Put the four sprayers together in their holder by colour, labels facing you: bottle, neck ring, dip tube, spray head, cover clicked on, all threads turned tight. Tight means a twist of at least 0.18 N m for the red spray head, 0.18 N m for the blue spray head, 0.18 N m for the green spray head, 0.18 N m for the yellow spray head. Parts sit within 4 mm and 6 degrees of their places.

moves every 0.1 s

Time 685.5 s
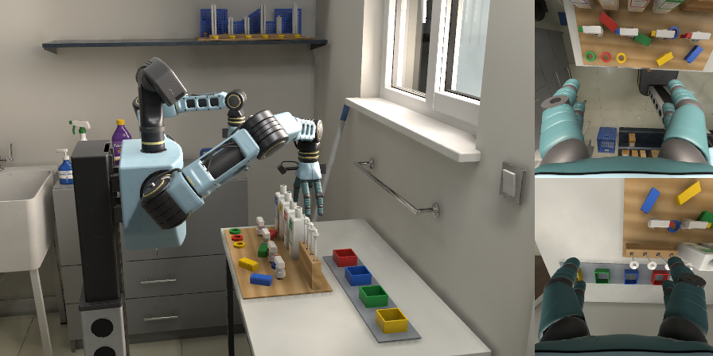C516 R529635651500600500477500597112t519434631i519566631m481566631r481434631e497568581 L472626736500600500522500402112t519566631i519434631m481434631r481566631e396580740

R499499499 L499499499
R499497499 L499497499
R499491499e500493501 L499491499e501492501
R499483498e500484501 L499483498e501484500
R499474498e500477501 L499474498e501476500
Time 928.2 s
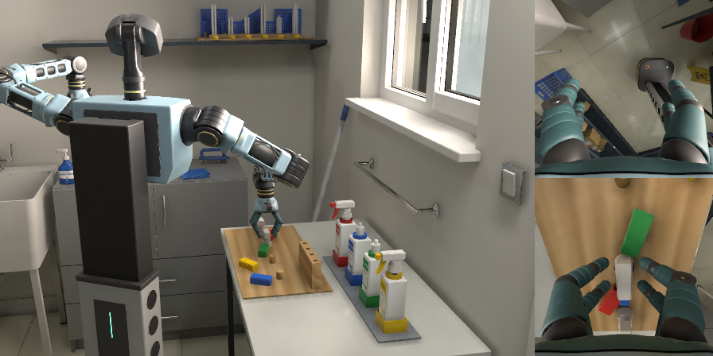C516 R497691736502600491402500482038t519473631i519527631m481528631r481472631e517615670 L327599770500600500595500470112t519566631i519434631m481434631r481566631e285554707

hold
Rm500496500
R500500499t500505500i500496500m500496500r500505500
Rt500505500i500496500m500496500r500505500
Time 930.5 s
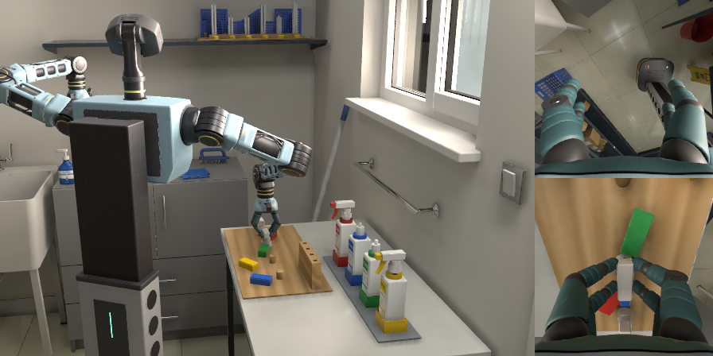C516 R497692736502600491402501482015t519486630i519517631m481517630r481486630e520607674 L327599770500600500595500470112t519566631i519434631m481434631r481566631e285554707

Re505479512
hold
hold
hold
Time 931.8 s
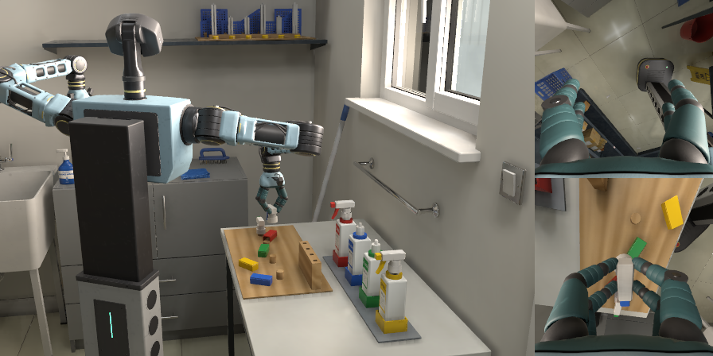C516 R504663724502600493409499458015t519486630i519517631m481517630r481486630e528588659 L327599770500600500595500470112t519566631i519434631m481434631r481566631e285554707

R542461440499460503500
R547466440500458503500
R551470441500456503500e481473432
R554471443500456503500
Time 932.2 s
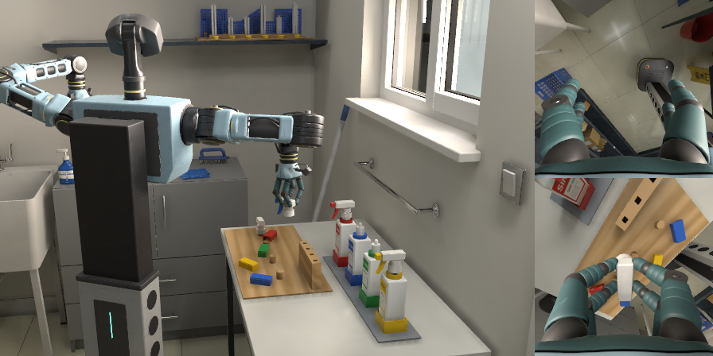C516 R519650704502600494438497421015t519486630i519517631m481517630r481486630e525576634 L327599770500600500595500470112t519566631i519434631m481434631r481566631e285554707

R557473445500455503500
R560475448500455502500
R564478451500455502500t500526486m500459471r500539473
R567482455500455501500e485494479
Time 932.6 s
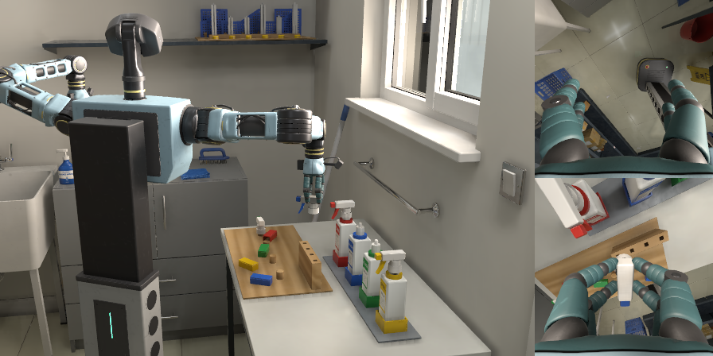C516 R539642687501600496486496401015t519486630i519517631m481517630r481486630e516570618 L327599770500600500595500470112t519566631i519434631m481434631r481566631e285554707

R569488458500455501500e492499489
R568493463501457501500e499503498
R560498470501463501500e504503505
R548501478500471500500e506503508
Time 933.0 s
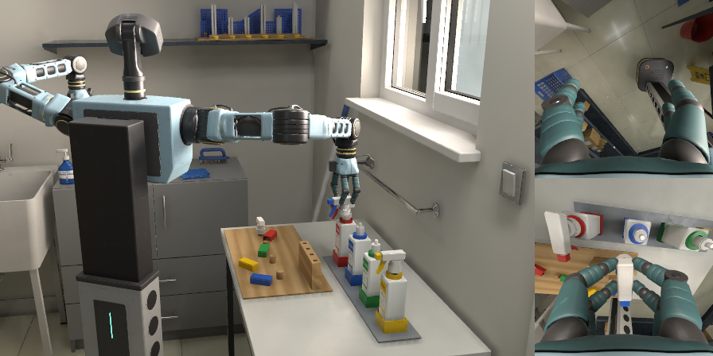C516 R561639673500600498535498406015t519486630i519517630m481517630r481486630e515570615 L327599770500600500595500470112t519566631i519434631m481434631r481566631e285554707

R534503486500480499500e506504508
R522503491500487499500
R511504496500493499500
R504505498
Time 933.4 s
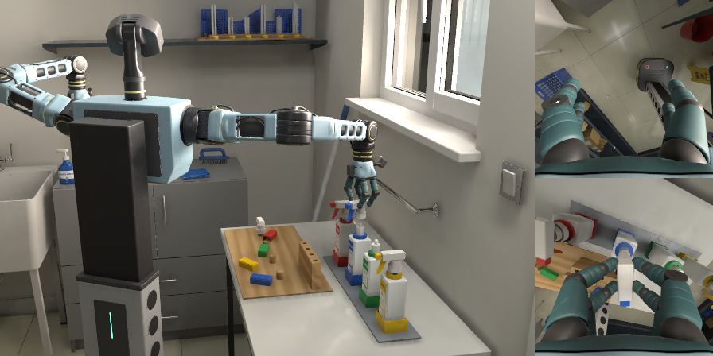C516 R571640669501600498553498415015t519486630i519517630m481517630r481486630e516572618 L327599770500600500595500470112t519566631i519434631m481434631r481566631e285554707

R501505499
R500504499
hold
R499501499
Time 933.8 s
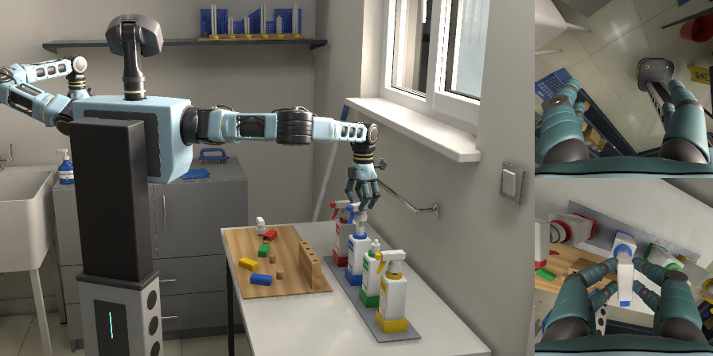C516 R572642669502600498553497415015t519486630i519517630m481517630r481486630e517572618 L327599770500600500595500470112t519566631i519434631m481434631r481566631e285554707

hold
Ri500458470m500459470
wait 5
R498499500
hold
hold
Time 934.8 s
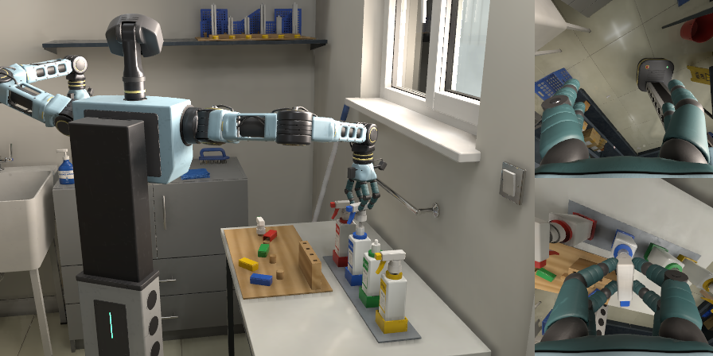C516 R571642669502600498553497415015t519486630i519517630m481517630r481486630e517572618 L327599770500600500595500470112t519566631i519434631m481434631r481566631e285554707

hold
hold
R499500500500499500500
R498501500
R498502500
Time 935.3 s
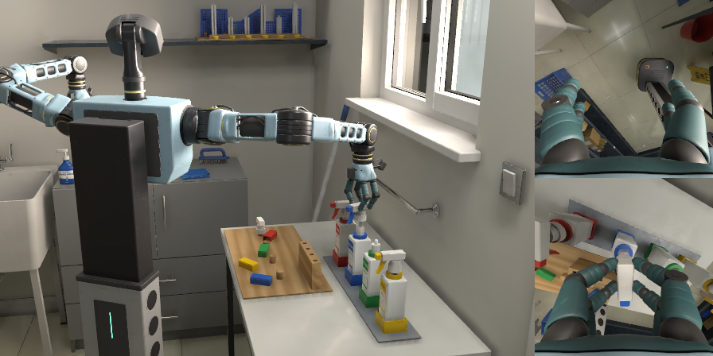C516 R571642670502600498554497416015t519486630i519517630m481517630r481486630e517572618 L327599770500600500595500470112t519566631i519434631m481434631r481566631e285554707

R498504499
R499506499
R499507499
R499507499
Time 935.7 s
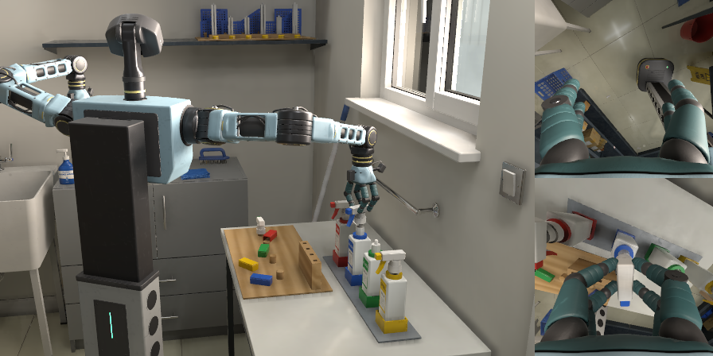C516 R571644670502600498554497416015t519486630i519517630m481517630r481486630e517572618 L327599770500600500595500470112t519566631i519434631m481434631r481566631e285554707

R499506499
R500506499
R500506499
R499506499t500525487
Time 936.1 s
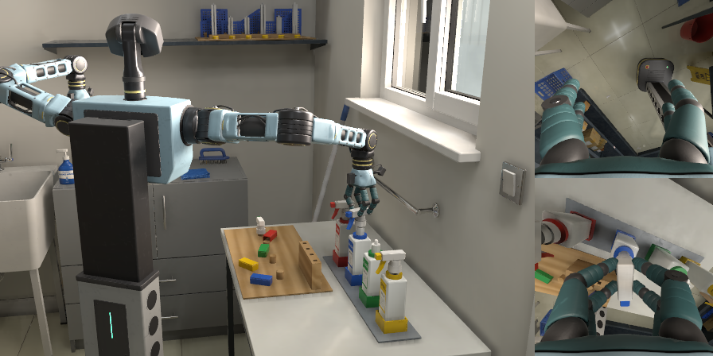C516 R571647670502600498554497416015t519486630i519517630m481517630r481486630e517572619 L327599770500600500595500470112t519566631i519434631m481434631r481566631e285554707

R499506499
R499507499
R500507499
R499506499
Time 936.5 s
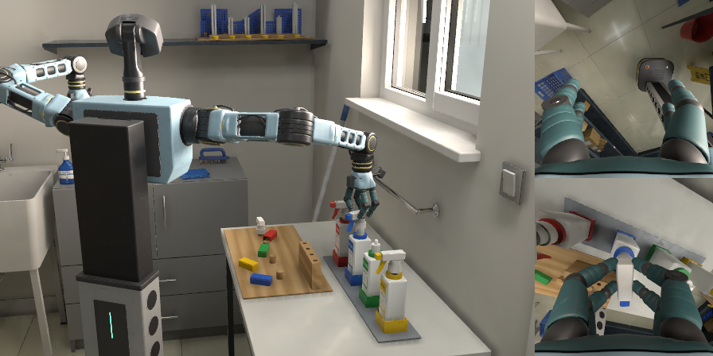C516 R571648670502600498554497416015t519486630i519517630m481517630r481486630e517572619 L327599770500600500595500470112t519566631i519434631m481434631r481566631e285554707

R499499499
hold
hold
hold
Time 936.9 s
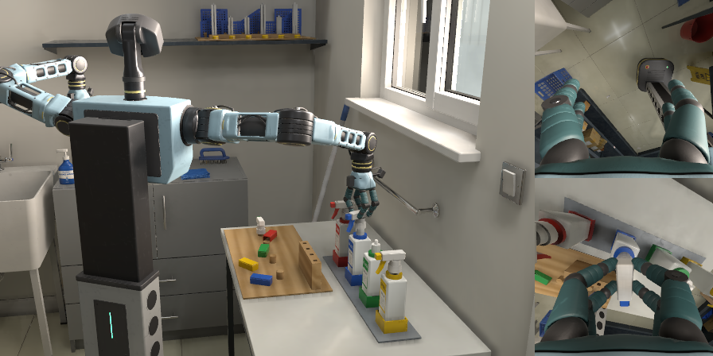C516 R571648670502600498554497416015t519486630i519517630m481516630r481485630e517572619 L327599770500600500595500470112t519566631i519434631m481434631r481566631e285554707

hold
hold
hold
R500499500
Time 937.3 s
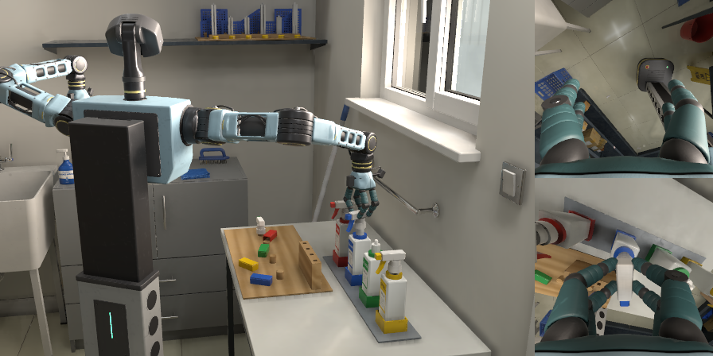C516 R571648669502600498554497416015t519486630i519517630m481516630r481485630e517572619 L327599770500600500595500470112t519566631i519434631m481434631r481566631e285554707

hold
R501499499501501501500
hold
R500499498501501501500
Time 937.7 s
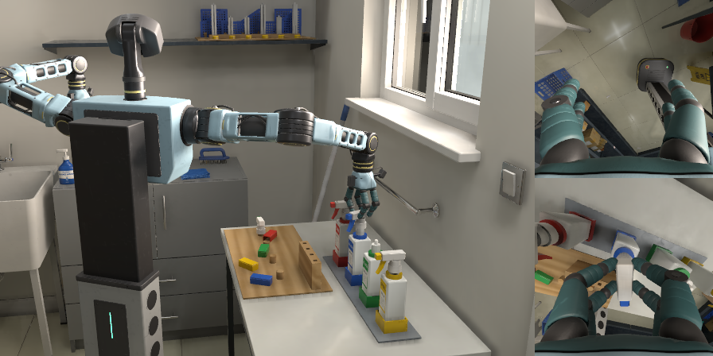C516 R571648669501600498553498415015t519486630i519517630m481516630r481485630e518572619 L327599770500600500595500470112t519566631i519434631m481434631r481566631e285554707

R499500499
R499502499
R499504499
R499506499
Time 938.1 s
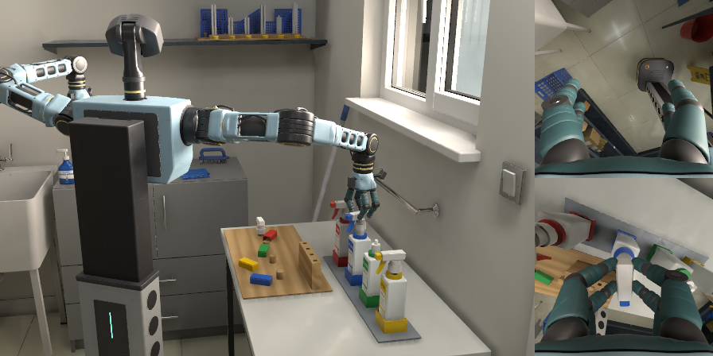C516 R571649669500600499553499415015t519486630i519517630m481516630r481485630e518572619 L327599770500600500595500470112t519566631i519434631m481434631r481566631e285554707

R499506499
R499506500
R499499499
R500499499
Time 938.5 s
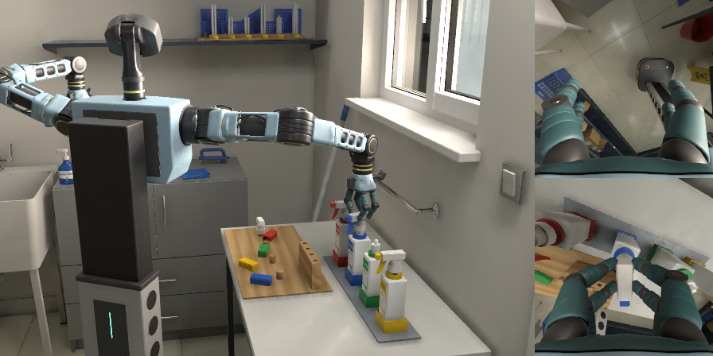C516 R571650669501600499553499415015t519486630i519517630m481516630r481485630e518572620 L326599770500600500595500470112t519566631i519434631m481434631r481566631e285554707

hold
hold
hold
hold
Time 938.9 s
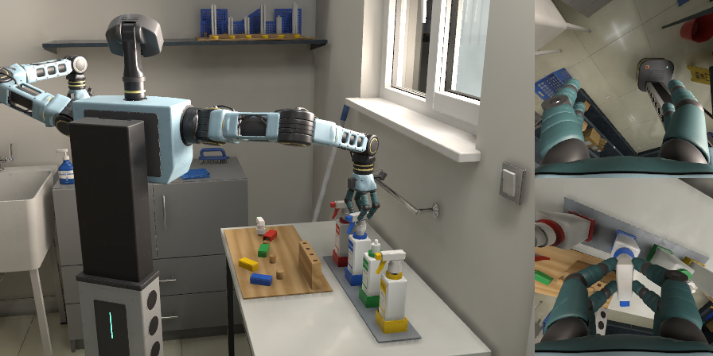C516 R571650669500600499553499415015t519486630i519517630m481516630r481485630e518572620 L327599770500600500595500470112t519566631i519434631m481434631r481566631e285554707

hold
R499500500500512500500
R499500500500526500500
R499500500500546500500
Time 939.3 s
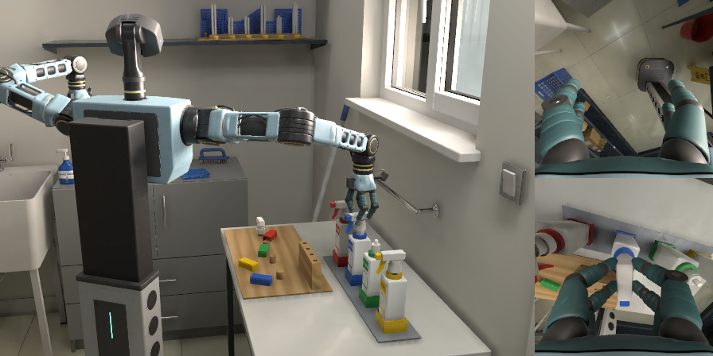C516 R571650669500600499538499407015t519486630i519517630m481517630r481485630e518572620 L327599770500600500595500470112t519566631i519434631m481434631r481566631e285554707

R500500499500560500500
R500500499500570500500e500501500
R500500498500573500500
R499500498500575500500
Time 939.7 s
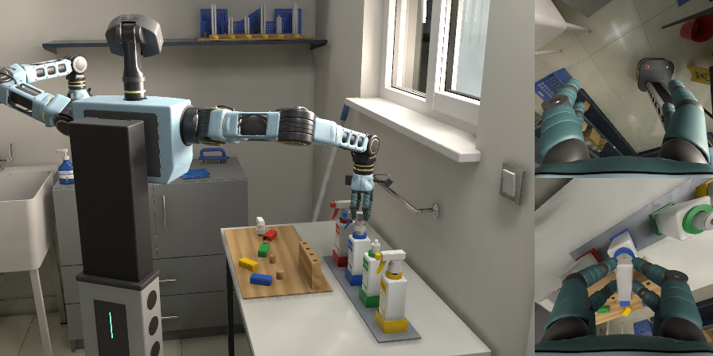C516 R571650669499600499460499408015t519486630i519517630m481516630r481485630e518572620 L327599770500600500595500470112t519566631i519434631m481434631r481566631e285554707

R499500498500575500500
R499500498500575500500e500498500
R499500498500574500500
R499500498500574500500
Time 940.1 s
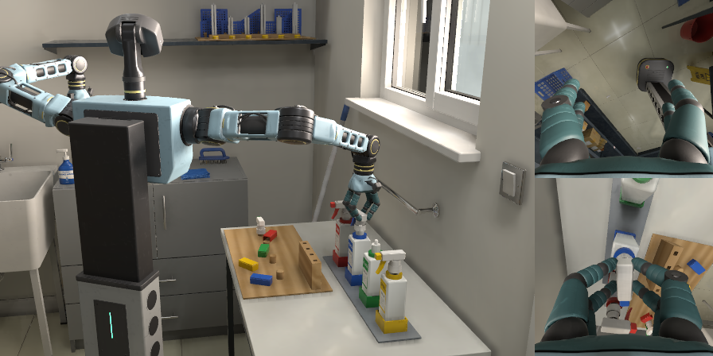C516 R571650669499600500404499472015t519486630i519517630m481516630r481485630e518571620 L327599770500600500595500470112t519566631i519434631m481434631r481566631e285554707

R498500499500575500500e499498499
R498500499500575500500
R498500500500575500500
R498500499500574500500e499500498
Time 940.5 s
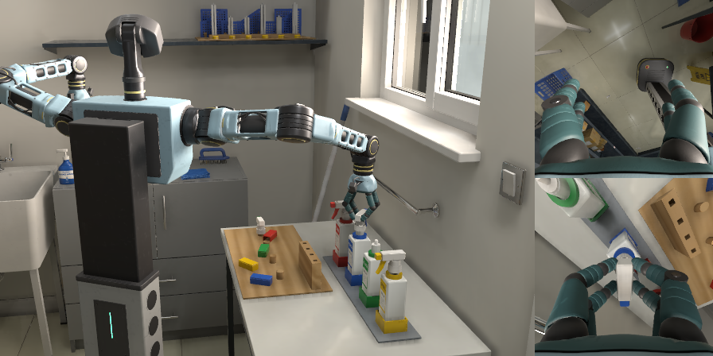C516 R571650668500600500417499556015t519486630i519517630m481516630r481485630e517570620 L327599770500600500595500470112t519566631i519434631m481434631r481566631e285555707

R498500500500572501500
R498500500501562501500
R498500500500549500500t500520491i499467481m499467480r499532481
R499500500500531500500t500507497i500488495m500487495r500512495
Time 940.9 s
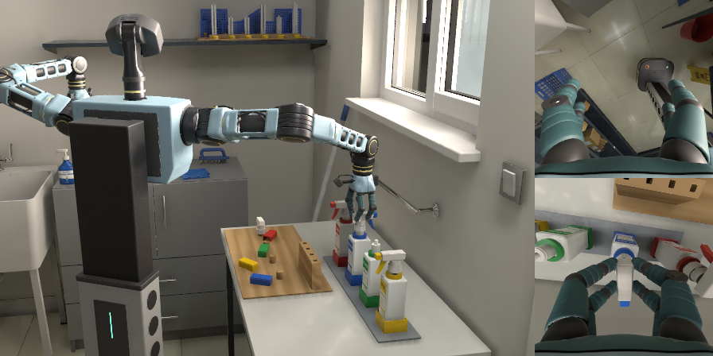C516 R570650669500600501472499596015t519485630i519517630m481517630r481485630e517569619 L327599770500600500595500470112t519566631i519434631m481434631r481566631e285554707

R499500500500516500500t500499500i500501500m500501500r500499500
Rt500497500i500503500m500503500r500497500
Rt500496500i500505500m500505500r500495500
Rt500493500i500507500m500506500r500493500
